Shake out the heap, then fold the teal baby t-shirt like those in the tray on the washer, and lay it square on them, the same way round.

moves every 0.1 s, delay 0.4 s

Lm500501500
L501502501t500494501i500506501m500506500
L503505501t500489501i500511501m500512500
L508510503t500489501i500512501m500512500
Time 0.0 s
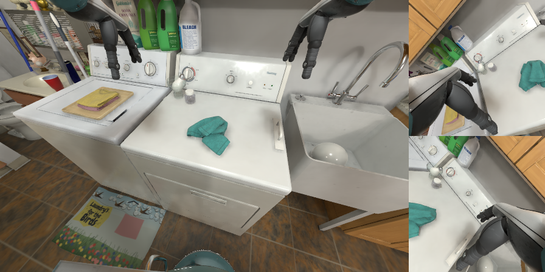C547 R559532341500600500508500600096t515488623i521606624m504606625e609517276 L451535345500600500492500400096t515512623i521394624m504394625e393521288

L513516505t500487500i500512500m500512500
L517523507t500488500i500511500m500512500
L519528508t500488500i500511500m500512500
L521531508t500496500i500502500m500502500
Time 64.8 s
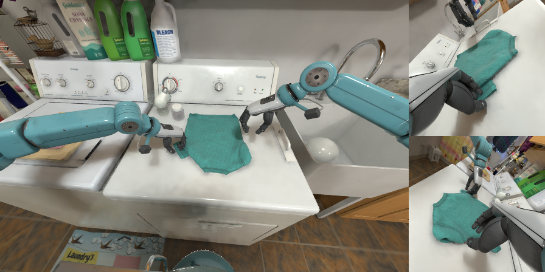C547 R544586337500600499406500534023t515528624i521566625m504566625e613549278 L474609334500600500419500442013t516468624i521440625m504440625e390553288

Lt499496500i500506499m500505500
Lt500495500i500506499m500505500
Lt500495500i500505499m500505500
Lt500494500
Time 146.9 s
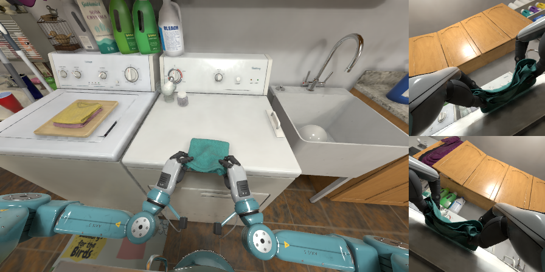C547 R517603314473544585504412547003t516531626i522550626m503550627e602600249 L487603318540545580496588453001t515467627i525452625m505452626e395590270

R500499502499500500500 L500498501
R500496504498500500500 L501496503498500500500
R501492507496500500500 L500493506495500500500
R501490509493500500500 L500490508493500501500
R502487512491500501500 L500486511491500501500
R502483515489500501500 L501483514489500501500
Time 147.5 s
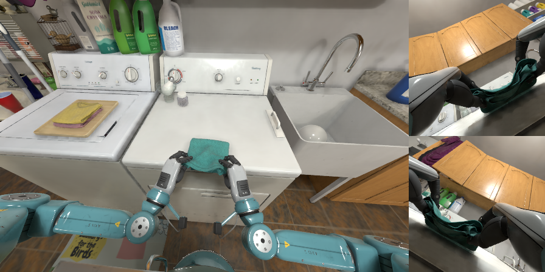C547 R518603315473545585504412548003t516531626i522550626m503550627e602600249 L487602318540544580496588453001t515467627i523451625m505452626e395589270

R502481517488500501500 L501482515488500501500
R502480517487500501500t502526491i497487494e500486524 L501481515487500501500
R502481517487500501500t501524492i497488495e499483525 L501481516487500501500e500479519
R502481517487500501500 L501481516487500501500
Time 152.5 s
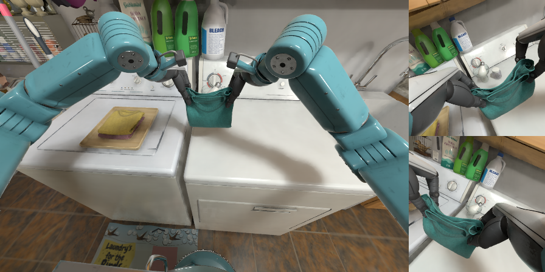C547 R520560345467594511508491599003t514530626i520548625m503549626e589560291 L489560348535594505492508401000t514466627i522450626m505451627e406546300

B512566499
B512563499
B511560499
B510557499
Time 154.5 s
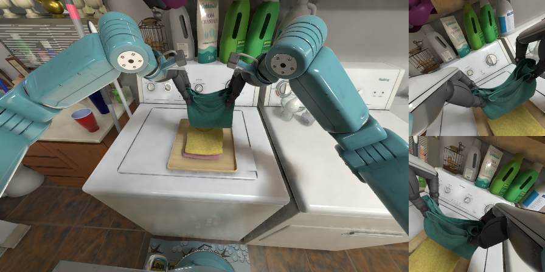C547 R520560345466593511508491599003t514530626i520548625m503549626e589561291 L489560348535594505492508401000t514466627i522450626m505451627e405546300

hold
hold
hold
hold
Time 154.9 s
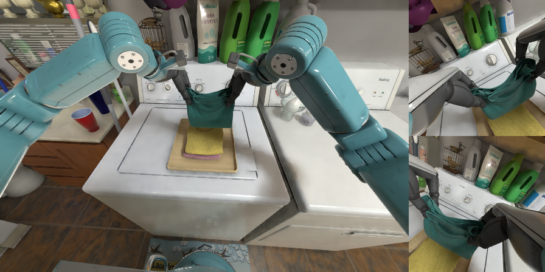C547 R520560345466594511508491599003t514530626i520548625m503549626e589561291 L489560348535594505492508401000t514466627i522450626m505451627e406546300

hold
hold
hold
hold
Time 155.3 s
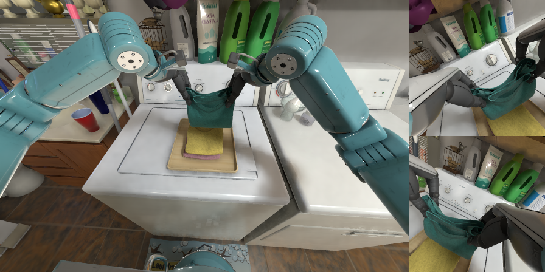C547 R520560345466594511508491599003t514530626i520548625m503549626e589561291 L489560348535594505492508401000t514466627i522450626m505451627e406546300

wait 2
R499500498499500500500 L499500498499500500500
R497500496497500500500 L497500496497500500500
R495500493495500500500 L495501493495500500500
R493501491494499501500 L493501490494499501500
R492503489492499501500 L492503488493499501500
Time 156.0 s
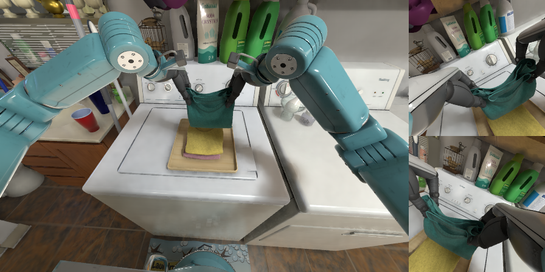C547 R520560345466594511508491599003t514530626i520548625m503549626e589561291 L489560348535594505492508401000t514466627i522450626m505451627e406546300

R492504489491499500500 L493503488492500500500
R493504490491500500500 L493505489491500500500
R494505490492500501500e498495502 L494506489491500501500
R496506490492499501500e502493501 L496506490491499501500
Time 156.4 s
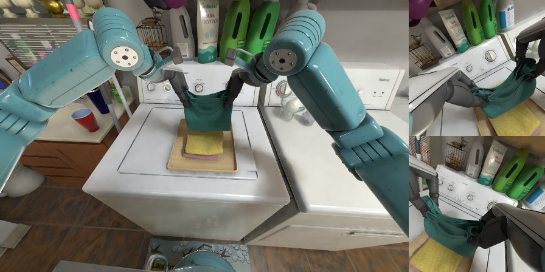C547 R518561342465594504507499600003t514530626i520548625m503549626e587560292 L487560344534594498493501400000t514466627i522450626m505451627e405545299

R498507491491499500500e502494501 L497506490491499501500
R497508491491500500500e501497500 L497508491491500501500
R497510492491500501500e501498500 L497511492492500501500
R498511492492500501500e503499499 L498512493492500500500
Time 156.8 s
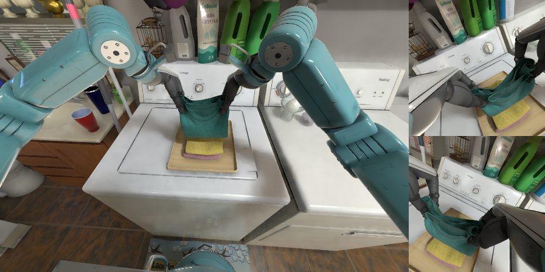C547 R515563337465593492507511599003t514530626i520548625m503549626e585559293 L484563338533593487493488401000t514466627i522450626m505451627e403545298

R499511493493500501500e503500499 L499512493492500500500
R500509496494500500500e503498499 L500509496494500500500
R500506498496500500500e504497499 L500506498496500501500
R500503499 L500503499
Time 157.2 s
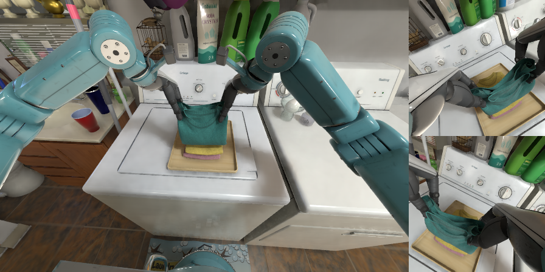C547 R514566332464591480506524597003t514530626i520548625m503549626e585557293 L483566334533591476494477403000t514466627i522450626m505451627e403546298

hold
hold
hold
hold
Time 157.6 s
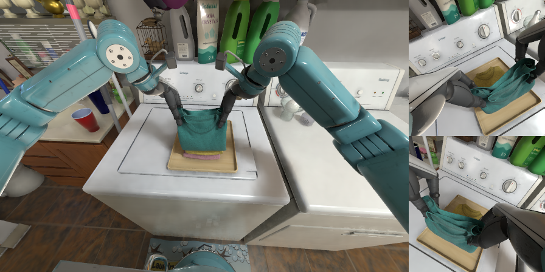C547 R514570331464589473506531595003t514530626i520548625m503549626e587557293 L483570333532589469494469405000t514466627i522450626m505451627e403548298

hold
R500500499
L500500499
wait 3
R500500500499500500500
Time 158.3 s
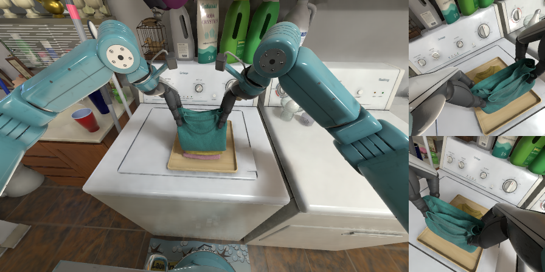C547 R514570330464589473506531595003t514530626i520548625m503549626e587557293 L483570332532589469494469405000t514466627i522450626m505451627e403548298

R500501499 L500501499499500500500
R499503498498500500500 L500503498498500500500
R499505498497500500500e503497500 L500505498497500500500
R499506499495500500500e504494500 L500506499495500500500
R500506500495500501500e503495500 L500507500494501500500
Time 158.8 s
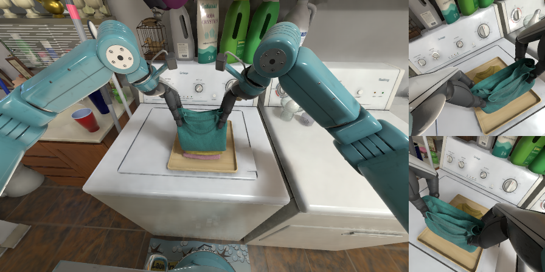C547 R514570330464589473506531595003t514530626i520548625m503549626e587557293 L483570332532589469494469405000t514466627i522450626m505451627e403548298

R501506503494500501500 L500507503494501500500
R501506507494500500500 L500506507494500500500
R500506512494500500500 L500506512495499501500
R500506516494500501500 L500506516495500501500
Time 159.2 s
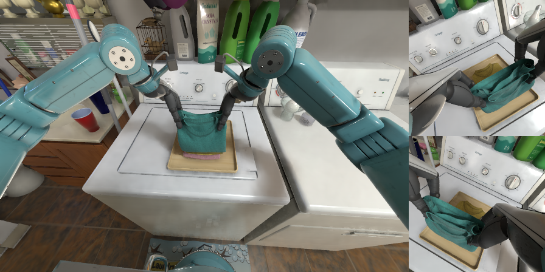C547 R513572329464588468506536593003t514530626i520548625m503548626e587556293 L483572331532587464494463407000t514466627i522450626m505451627e403549298

R501507517495500501500 L501507517495500500500
R502508517496500500500 L502508516496500500500
R501510516497500500500 L502510516497500500500
R501511515497501500500 L501510516497500500500
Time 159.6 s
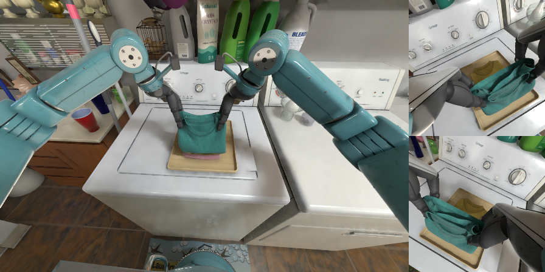C547 R513574333463584460505544589003t514530626i520548625m503548626e586555294 L483575335531584457494456410000t514466627i522450626m505451627e406550300

R501512514497501500500 L501511515496500500500
R501512514497500500500 L501512514497500501500
R501513513497500500500 L500514513498500501500
R500514512498500500500 L500514512498500500500
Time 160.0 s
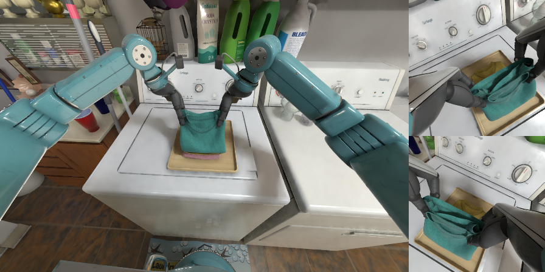C547 R514578340463581455505550587003t514530626i520548625m503548626e582555295 L483578342531581451494450413000t513466627i522450625m505451627e410550302

R500515512498500500500 L501514511497500500500
R501515511498500500500 L501515511497500500500
R501514510498500500500 L501515510498500500500
R500514509498500500500 L501514509498499500500
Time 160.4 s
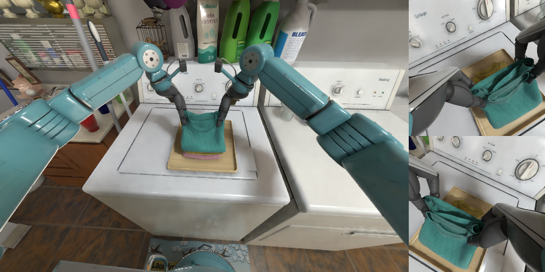C547 R514583345462579451505554584003t514530626i520548625m503548626e578555296 L484583347531579447494446416000t513466627i522450625m505451627e415552304

R500512508498501500500 L500512507
R501510505 L500510506499500500500
R501507503499500500500 L500507504
R500505502 L501505502
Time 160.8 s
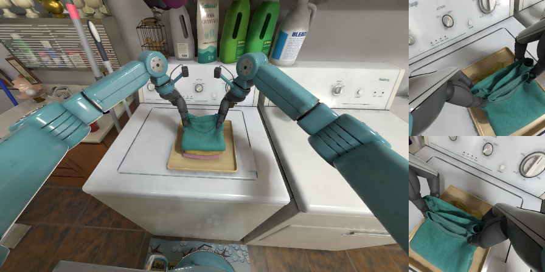C547 R514589350463577449505557582003t514530626i520548625m503548626e574556297 L484589352531577444494443418000t513466627i522450625m505451627e419554305

hold
hold
hold
hold
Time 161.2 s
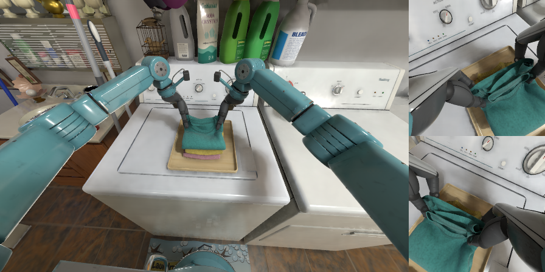C547 R515593352462576447505559581003t514530626i520548625m503548626e571557297 L484593354531576443494442419000t513466627i522450625m505451627e422555305

hold
L500500500499500500500
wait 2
R501501501499500500500 L501500501
R502501501 L502501501499500500500
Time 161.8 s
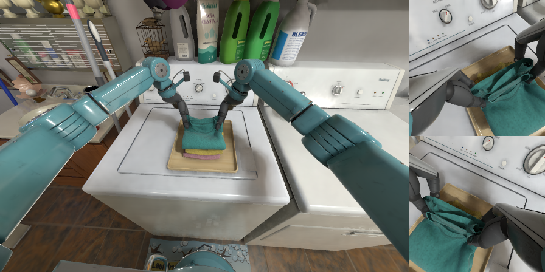C547 R515594352462576447505559581003t514530626i520548625m503548626e571557297 L484594354531576443494442419000t513466627i522450625m505451627e422555305

R503501501498500500500 L503502501498500501500
R503502502498500500500 L503503501498500501500
R503502502498500500500 L502502501498500500500
L501502501
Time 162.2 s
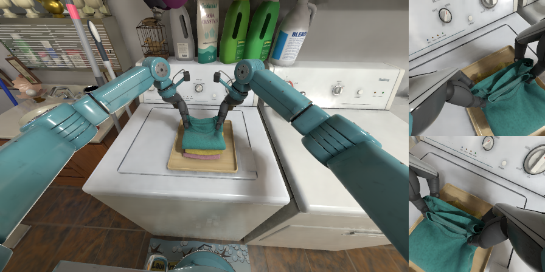C547 R515594352462576447505559581003t514530626i520548625m503548626e571557297 L484594354531576443494441419000t513466627i522450625m505451627e423555306

R501501500
L501500500
hold
hold
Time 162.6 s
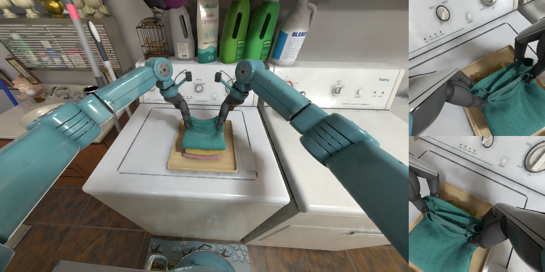C547 R516594352462574445505561579003t514530626i520548625m503548626e569556297 L485594354530574440495439421000t513466627i522450625m505451627e425555306

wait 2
Rt503524493i500490496m501494497 L500500500501500500500t503474492m500507496
R500499500502500500500t502516495i501498499m501501499 L500500500502500500500t503484495i499503498m500499498
Rt502503498i501511501m501511500 L500500500502500500500t502499497i499488501m500488500
R500499501502500500500t501496498i500517501m500520501 L500499501502500500500t502508498i499488500m500485500
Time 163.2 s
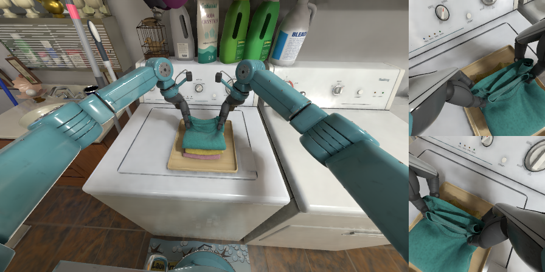C547 R516595352462574445505561579003t514530626i520548625m503548626e569556297 L486594354531574440495439421000t513466627i522450625m505451627e426555306

R500499502502500500500t501494499i500518501m500516500 L500499502502500500500t502510498i499484499m500486499
R500500502503500500500t500493500i500511499m500509499 L500500502503500500500t501510499m500491499
R500500503504500500500t500497500i500504499m500502499 L500500503504500499500t500504500i500495500
R501500504504500500500i500500499 L500500505504500499500t500501500
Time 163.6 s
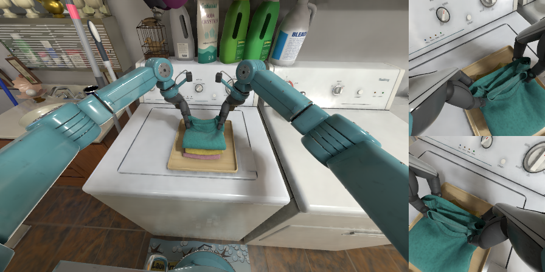C547 R516594353462575446505560580008t515532625i521555626m504556626e570557297 L486594355530576442495441420006t514464625i522443626m504444626e425555306

R501500507504500500500i500499500 L500500507504500500500
R501501509505500500500 L501500508505500500500t500499500i500501500
R500501509506500500500 L501500509506500500500e498497500
R500501510507500499500 L501501511507500499500e498497500
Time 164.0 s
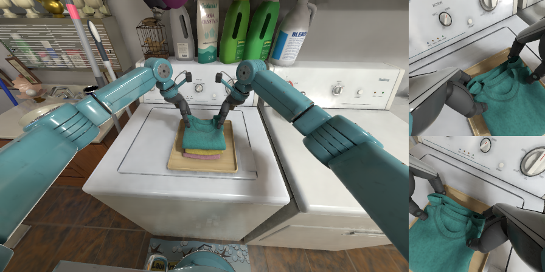C547 R516594354462578450505556583027t515526624i521568625m504568625e572557297 L486594356531578446494444417028t515475624i521431625m504432625e424555306

R501501512507500499500t500501500 L501501512507500499500
R501500513507500500500 L500501513507500500500
R501501514507500500500 L501501513507500500500
R501501514507500500500 L501501514507500499500
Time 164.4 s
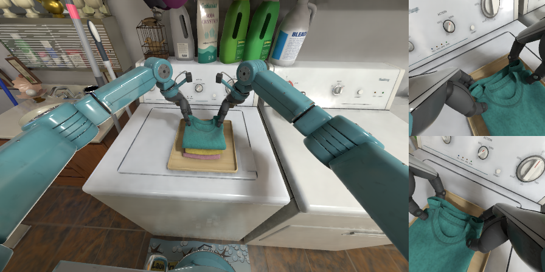C547 R517595358463582456505549587027t515526624i521567625m504568625e572557297 L486595360531582452494451413026t515474624i521432626m504432625e423555306

R500501514506500500500 L501501514506500499500
R500500514506500500500 L501501514505499500500
R501500514505500499500 L501500514505499500500
R501499512505500499500 L501499512505500500500
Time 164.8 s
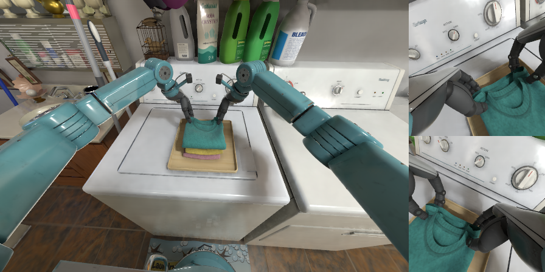C547 R517595364463586465506540591026t515527624i521567625m504568625e572557297 L486595366531586460494460408026t515474624i521433626m504432625e424555306

R500496509505501500500 L501496509505500500500
R500493505505501500500 L500492505505500499500
R502491502504500500500 L499491502504500499500
R502490499503500500500 L498490500503500500500
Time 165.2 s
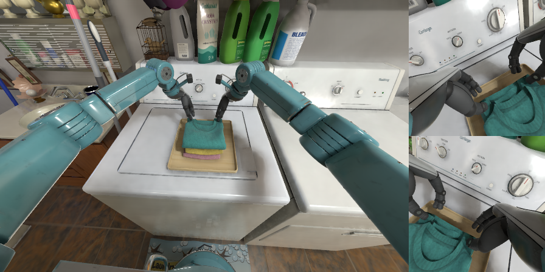C547 R517596370464589471506533594026t515527624i521567625m504568625e569556297 L487596372532589467494467406026t515474624i521433626m504432625e426555306

R504488497504500500500e514496500 L496487498504500500500
R506485496505500500500 L494484497505500500500
R508484494505500499500 L491484495506500500500
R509485493505500499500 L490486494505500500500
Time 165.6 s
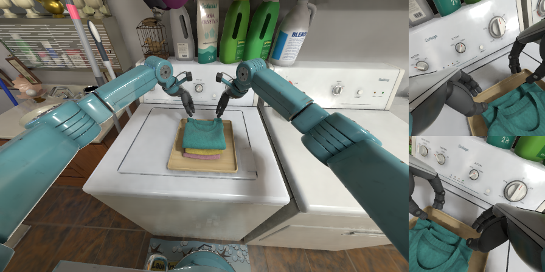C547 R518593372464590477506527596026t515527624i521567625m504568625e570556297 L487593374533590473494473404026t515474624i521433626m504432625e425554306

R510486492505500500500 L489487493505500499500
R511488490505500500500 L488488492505500499500
R512489488505500500500 L486489490505500500500
R512491487504500500500 L486491489504500500500
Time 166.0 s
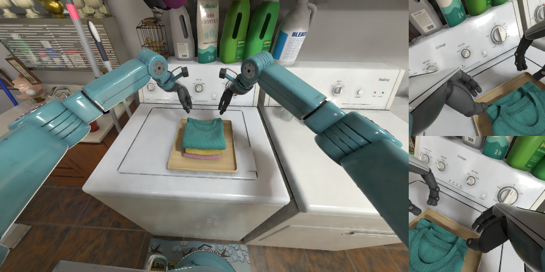C547 R521586370465592484507519598026t515527624i521567625m504568625e577555296 L484586373533592480494481402026t515474624i521433626m504432625e419553305

R511494490503499500500 L489493490503500500500
R508496493502499500500 L492496493502500500500
R504498496501500500500
L498500499
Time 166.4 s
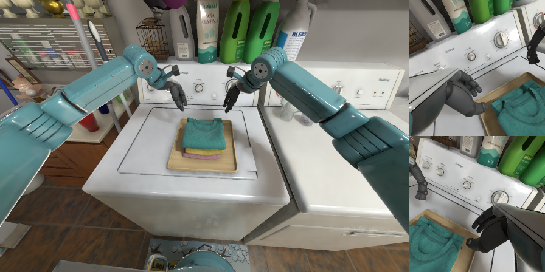C547 R525581366465593492507512599026t515527624i521567625m504568625e586555294 L478581369533593487494488401026t515474624i521433626m504432625e411553302

hold
hold
R499500500t500497500i500503500m500503500 L501500500t500503500i500497500m500497500
R498500499t500491500i500509500m500508500 L502500499t500508500i500492500m500492500
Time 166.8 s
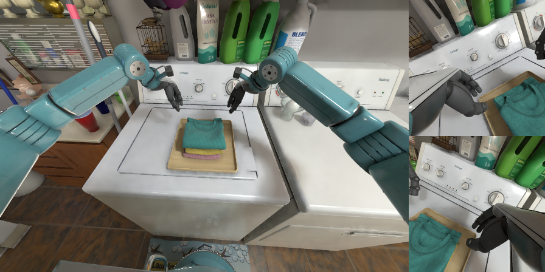C547 R528580363465593494506509599026t515527624i521567625m504568625e591556291 L475580367533594490494491401026t515474624i521433626m504432625e406553299

R496501498t500486500i500514500m500513500 L503501498t500514500i500487500m500487500e499497500
R494502497501500499500t500483500i500516500m500516500 L504502496t500517500i500484500m500484500
R493503496t500482500i500517500m500517500 L505503495t500518500i500483500m500483500
R492504495500500499500t500486500i500513500m500513500 L507503494500500501500t500513500i500487500m500487500
R491505495500500499500t500492500i500507500 L508504494
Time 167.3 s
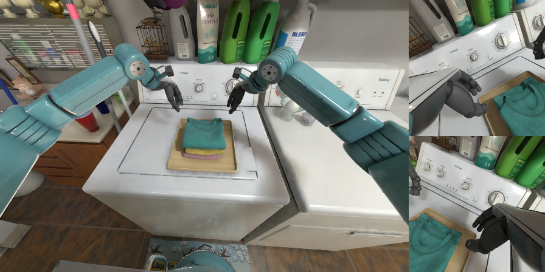C547 R528580363465593494507509599037t515521624i521573625m504573625e591556291 L476580366533594489494491401037t515479624i521427626m504427625e406553299

R491505496 L508505494
R491505496500500499500 L507506494499501501500
R492506496 L507505495
R492506497501499499500 L507505495500500501500
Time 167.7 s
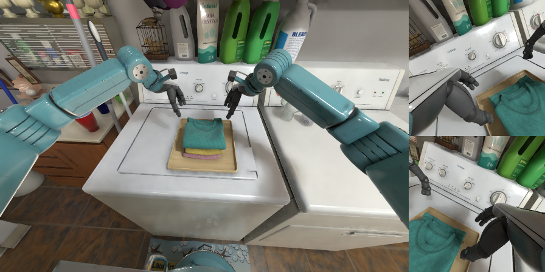C547 R524581361466594495507508599076t515501625i521593626m504592626e590557291 L478581364532594489494491401075t515498625i521408626m504408625e406552299

R492506497 L507506496500500501500
R492507497500500499500 L507507496
R493508498 L507507497
R494509498 L507507497
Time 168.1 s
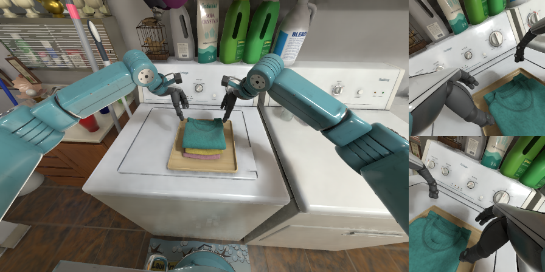C547 R521584360467594495507508599079t515500625i521594626m504594625e589558292 L481583362531594489493490401078t515500625i521407626m504406625e407553300

R494509498 L507508497
R495509499 L506509497
R496509500 L504509498
R498510500 L502510499
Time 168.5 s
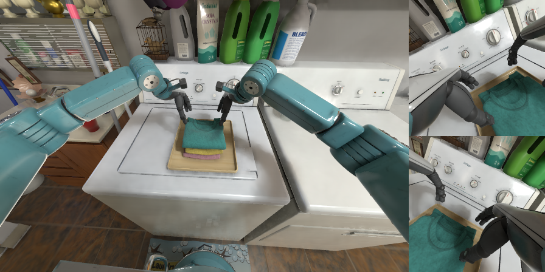C547 R518586359469595495506507600079t515500625i521594626m504594625e587560292 L484586360531594488493490401078t515500625i521407626m504406625e409555300

R499511500 L501510500
R500511500 L500510500
R501510500 L500509501
R501509500 L500509500
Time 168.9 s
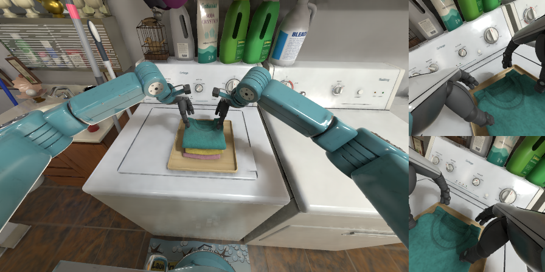C547 R516590358468595495506507600079t515500625i521594626m504594625e586562292 L486590359531594489493490401078t515500625i521407626m504406625e410556301

R500507500 L500507500
R500505500 L500505500
R500503500
L500501500
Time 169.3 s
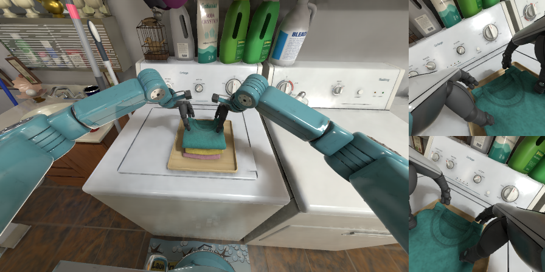C547 R516595358469595495506507600079t515500625i521594626m504594625e586564291 L487594359531594489493490401078t515500625i521407626m504406625e410559300

hold
hold
Rt500505500i500495500m500495500 Lt500495500i500504500m500506500
Rt500511500i500490500m500489500 Lt500489500i500510500m500511500
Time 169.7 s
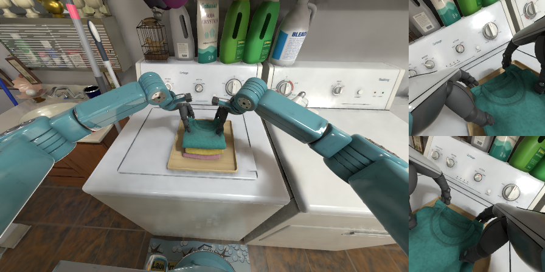C547 R516597358468595495506507600079t515499625i521594626m504594625e586565291 L487596359531594488493490401078t515500625i521407626m504406625e410560300

Rt500511500i500489500m500488500 Lt500489500i500510500m500512500
Rt500511500i500489500m500489500 Lt499489500i500510500m500510500
Rt500509500i500496500m500495500 Lt499497500i500504500m500505500
Rt500503500i500496500m500497500 Lt500497500i500504500m500503500
Rt499503500 Lt500497500
Rt500504499i500496499m500498499 Lt500501500i500501500
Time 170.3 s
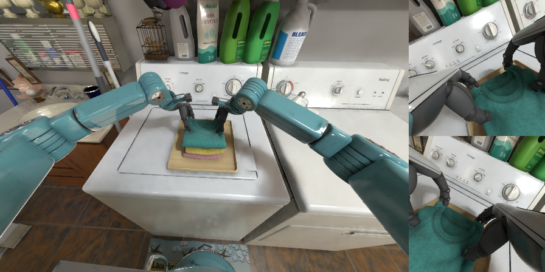C547 R516597358468595495506507600062t515507625i521585626m504584626e586565291 L487596359531594488493490401061t516492625i521415626m504416625e410560300

Rt500507499i500496499m500496499 Lt501488499i500509499m500505499
Rt500507499i500496499 Lt501477496i500516497m500509498
Rt500507500i500496500m500495500 Lt501475495i500517497m500510498
Rt500507500i500495500m500495500 L500501500t500487497i500510498m500508499
Rt500508500i500495500m500495500 Lt500499500i500503500m500506500
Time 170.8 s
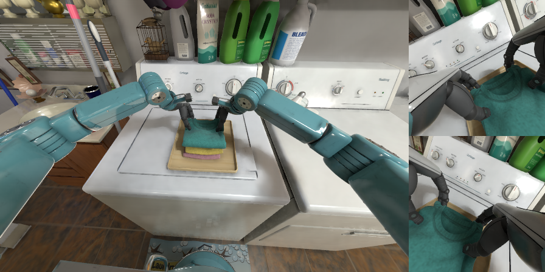C547 R516597358468595495506507600050t516513624i521577625m504579625e586565291 L487596359531594488493490401050t515486625i521421626m504422625e410560300

R500501501t500508499i500494499m500494499 Lt500505502i500499501
Rt499505499 L500500501t499506502m500502501
Rt499502500i500498501m500496500 Lt499505502i500499501
Rt499499500i500500501 Li500499501m500501501
